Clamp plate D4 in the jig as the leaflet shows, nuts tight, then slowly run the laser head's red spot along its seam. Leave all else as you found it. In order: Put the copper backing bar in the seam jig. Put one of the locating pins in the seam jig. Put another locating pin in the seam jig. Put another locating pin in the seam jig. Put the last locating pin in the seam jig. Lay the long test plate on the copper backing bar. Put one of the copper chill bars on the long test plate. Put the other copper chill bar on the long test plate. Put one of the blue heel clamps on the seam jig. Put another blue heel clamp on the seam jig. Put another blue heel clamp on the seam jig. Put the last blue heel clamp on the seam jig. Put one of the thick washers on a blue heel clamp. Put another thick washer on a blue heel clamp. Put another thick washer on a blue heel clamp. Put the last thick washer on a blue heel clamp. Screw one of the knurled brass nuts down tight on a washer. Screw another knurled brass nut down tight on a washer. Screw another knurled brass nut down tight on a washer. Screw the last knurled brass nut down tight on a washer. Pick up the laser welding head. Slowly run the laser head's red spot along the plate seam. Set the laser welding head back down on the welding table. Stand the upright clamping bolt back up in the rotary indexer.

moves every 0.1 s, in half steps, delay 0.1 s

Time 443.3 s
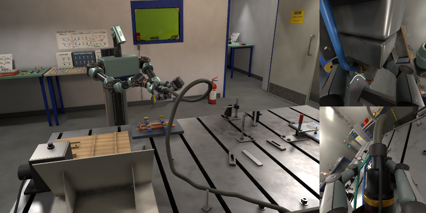C520 R510603583581525447444562445027t500470644i512514647m488513646e412611673 L484637640423550461438427528023t500520645i512480647m488481647e491631730

R468436510480502497500 L496478487487502494500
R458422511474504495500 L493474477481502489500i500510497
R450414512469506492500 L488470468475502489500
R441406518463506491500 L483466457467504488500
R434404526459504491500 L480470453461502487500
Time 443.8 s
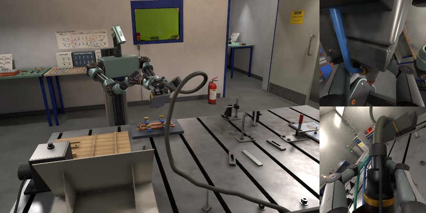C520 R503592581580512441446558439027t500470644i512514647m488514646e410616674 L483635632424549457435434539022t500520645i512480647m488481647e490628728

R435414536457504492500 L474470454459502489500
R433426548456504494500 L467472457457502490500
R436438558456502496500 L463474463456502494500i500510495
R439448565456502498500 L460474466454502494500
R442460569458502500500 L458474470454504496500
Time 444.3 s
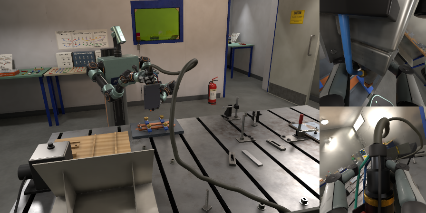C520 R490577586578487439448541425027t500470644i512514647m488514646e405629677 L477634621426539444432451555023t500521645i512480647m488481647e485628726

R442470573457502502500 L457474472454506498500
R443480577457504504500 L455476476452506498500
R446488576459504505500 L454474480454506498500t500499500
R450494572463504505500 L459470487458506496500
R457496565467504504500 L465466489462506497500t500498500i500506497
